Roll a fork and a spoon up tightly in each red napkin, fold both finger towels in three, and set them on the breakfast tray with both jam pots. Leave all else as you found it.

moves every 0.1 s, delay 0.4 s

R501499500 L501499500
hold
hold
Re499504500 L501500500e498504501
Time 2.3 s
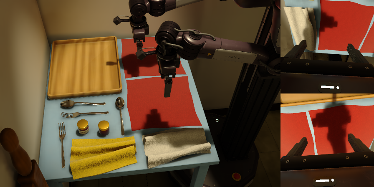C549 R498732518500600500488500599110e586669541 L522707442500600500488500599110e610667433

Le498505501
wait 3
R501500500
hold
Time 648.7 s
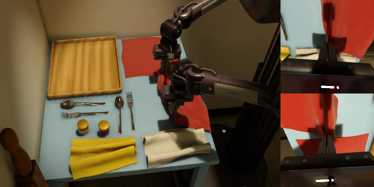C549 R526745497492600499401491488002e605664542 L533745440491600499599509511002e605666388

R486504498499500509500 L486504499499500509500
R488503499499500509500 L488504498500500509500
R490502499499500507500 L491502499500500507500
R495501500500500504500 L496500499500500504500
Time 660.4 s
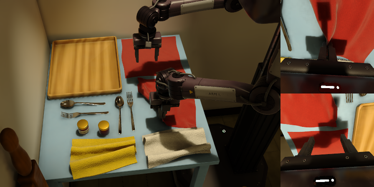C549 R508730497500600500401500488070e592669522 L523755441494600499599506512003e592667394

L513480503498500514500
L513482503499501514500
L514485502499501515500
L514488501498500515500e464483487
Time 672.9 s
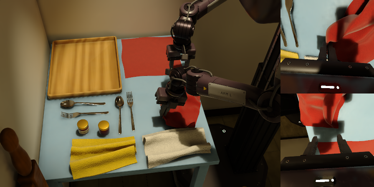C549 R541738489500600500401500489052e607663543 L523753443474597497596526512010e595665385

hold
hold
hold
hold
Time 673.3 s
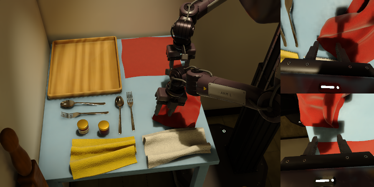C549 R541738489500600500401500489052e607663543 L523753443475597497596526512045e595665385

L499492499500500499503
L497484499500500498505
L498479500500500496500
L501479500500500495500
L507481500501500494500
L514485500501500494500
L522488499501500493500
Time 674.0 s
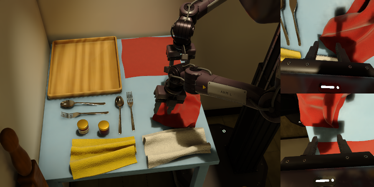C549 R541738489500600500401500489052e607663543 L522750443476597497596524512045e596665385

L529489499501500493500
L536491498500500493500
L539494498500500493500
L536497499501500493500
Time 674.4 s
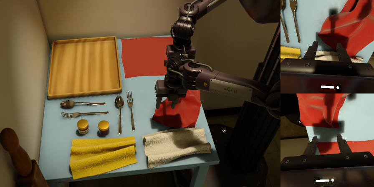C549 R541738489500600500401500489052e607663543 L525742443484599498598516512050e602667389

L529498500501500495500
L517499500
L506500499499500499500
hold
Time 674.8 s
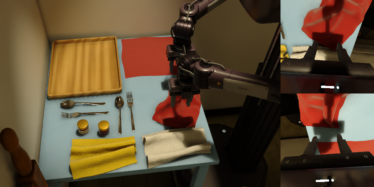C549 R541738489500600500401500489052e607663543 L541738442496600500599504512050e614666392

hold
hold
hold
R507504496500501500497 L502504499500505500500
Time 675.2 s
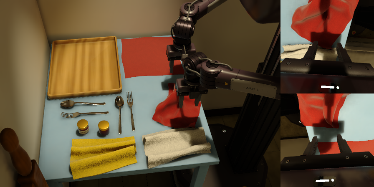C549 R541738489500600500401500489052e607663543 L547738442500600500599500512050e619665393

R514510491500502500500 L502509498500510500497
R520515488500503500500 L502514497500514500500
R523518486500504500500 L503516497501518500500
R523520487500504500500 L504518496501517500500
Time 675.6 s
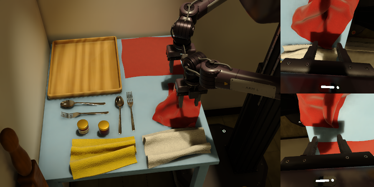C549 R541738489500600500401500489052e607663543 L547738442500600500599500512050e619666393

R520520489499503501500 L503518497500515500500
R515518492499502500500 L503518498500512500500
R510517495500502500500 L502517499500508501500
R504516497 L502516499
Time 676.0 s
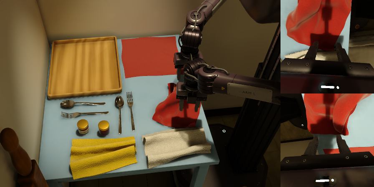C549 R549744484500600501400500493049e602662549 L548743441500600500600500491047e616665390

R502515500500500500497 L501516499501501500500
R501513500 L501515500
R501512500 L501513501500500500500
R501509499 L501510501
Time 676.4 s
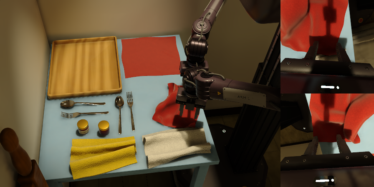C549 R555753480500600500400500497049e597662551 L549752440500600500596500473047e610665385

R501506500 L500507500
L501504500
R501502500 L501502500500500500497
L501502500500500500496
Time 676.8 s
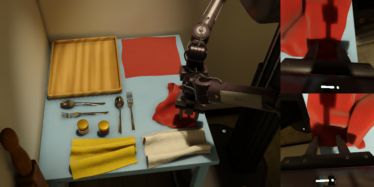C549 R556759480500600500400500497046e595663550 L549758439500600500596500472047e607665385

L501502500500500500508
hold
hold
R501502500500500500497 L501502499500500500497
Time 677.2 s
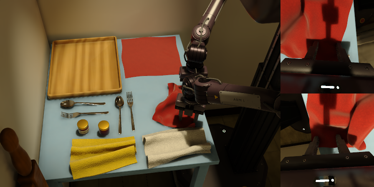C549 R556760480500600500400500497046e594663549 L549760439500600500596500472047e606665385

hold
hold
hold
L502502499500500500497
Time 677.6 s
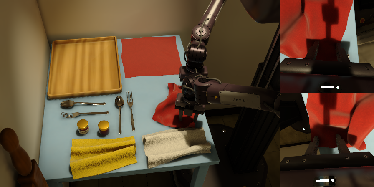C549 R556760480500600500400500497046e594663549 L549760440500600500596500472045e606665385

R501502501500500500497
L502502499500500500497
R501502501500500500497
L501502500500499500497
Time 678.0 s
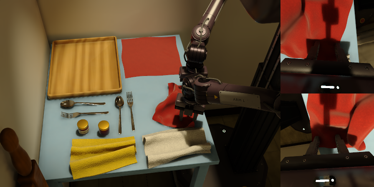C549 R556760480500600500400500497043e594663549 L549760440500600500596500472039e606665385

R501502501500500500497
L501502499500500500497
R501502501500500500497
L501502499500500500497
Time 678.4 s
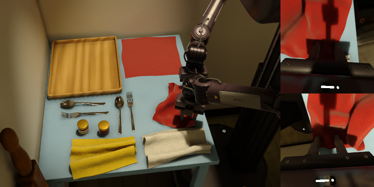C549 R556760480500600500400500497037e594663549 L549760440500600500596500472033e606665385

R501502501500500500497
L502502499500500500497
R501502501500500500497
L502502500500500500497
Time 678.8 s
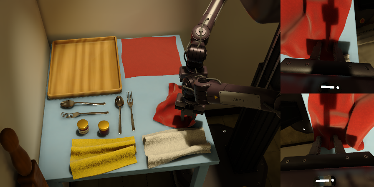C549 R556760480500600500400500497032e594663549 L549760440500600500596500472028e606665385

R501502501500500500497
L501502500500500500497
R501502501500500500497
L501502499500500500497
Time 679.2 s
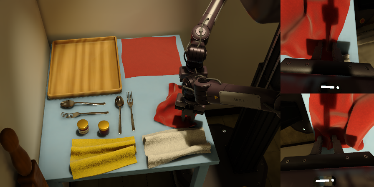C549 R555760480500600500400500497026e594663549 L549760440500600500596500472022e606665385

R501502502500500500497
L501502499500500501497
R502502501500500500497
L501502499500500500497
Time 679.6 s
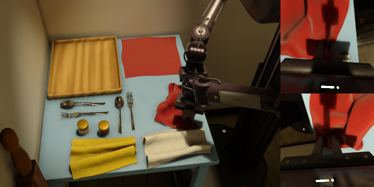C549 R555760480500600500400500497021e594663549 L549760440500600500596500472019e606665385

R501502501500500500497
L501502500500499500497
R501502501501500500497
L501502500500500500497
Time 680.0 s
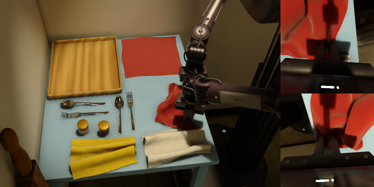C549 R555760480500600500400500497015e595663549 L549760440500600500596500472011e606665384

R501502502500500500497
hold
R502502502500500500497
hold
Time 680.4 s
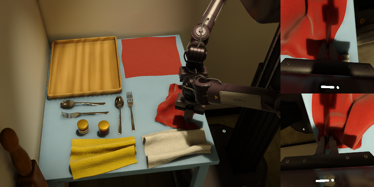C549 R555760480500600500400500497010e594663549 L549760439500600500596500472006e606665385

L501502499500500500506
hold
hold
R502502501500500500506
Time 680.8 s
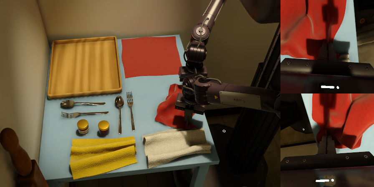C549 R555760480500600500400500497002e594663549 L549760440500600500596500472002e606665385

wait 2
R498494503501500501500 L499493500500497501500
R494484505501499502500 L497483501499493502500
R488472506500498502500 L495472502499490503500
R485465507500497503500 L493465502500488503500
R482462507499497504500 L490461502500488504500
R480461506499498504500 L488461502500489505500
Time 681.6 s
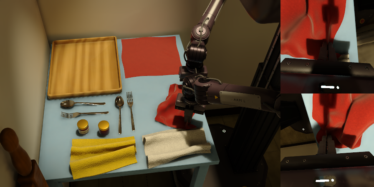C549 R555759480499600500400499497002e594663550 L548759439500600500596500474002e607665385

R478462506500498504500 L486461502500490505500
R477463505500498505500 L485462502500491505500
R476463505500498506500 L483463502500491505500
R475463505500499506500 L481463501500492505500
